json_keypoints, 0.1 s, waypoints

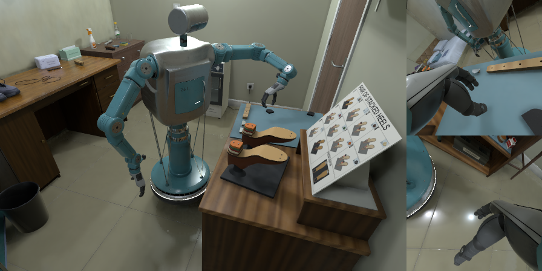R 108 -384 426, -49 -14 -86, 86 4 -50, 96, tips 15 -12 123, 21 106 124, 4 106 125. L 392 416 849, 0 -1 -100, 18 98 -1, 47, tips 15 -16 125, 24 -77 126, 6 -77 125. Base. Camera 1152 -711 1476, -65 52 -55, 62 78 1
{"right": {"points": [166.8, -367.2, 528.9, 57.5, -386.2, 455.1, 157.6, -381.4, 396.7], "thumb": [15.0, -12.1, 123.0], "index": [21.2, 105.7, 124.2], "middle": [4.1, 106.4, 125.3]}, "left": {"points": [391.9, 416.8, 969.2, 398.2, 448.8, 849.0, 385.9, 383.3, 849.4], "thumb": [14.9, -15.6, 124.7], "index": [24.0, -77.2, 125.6], "middle": [6.1, -77.3, 125.4]}, "base": [0.0, 0.0, 0.000]}

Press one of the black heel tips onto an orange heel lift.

{"right": {"points": [166.5, -367.3, 528.4, 57.1, -386.3, 454.7, 157.2, -381.4, 396.2], "thumb": [15.0, -12.0, 123.1], "index": [21.2, 105.6, 124.3], "middle": [4.0, 106.3, 125.3]}, "left": {"points": [353.6, 501.9, 937.2, 362.1, 533.8, 817.1, 344.8, 469.3, 817.3], "thumb": [14.8, -15.0, 124.7], "index": [24.0, -77.8, 125.6], "middle": [6.1, -77.6, 125.4]}, "base": [0.2, 0.3, 0.000]}
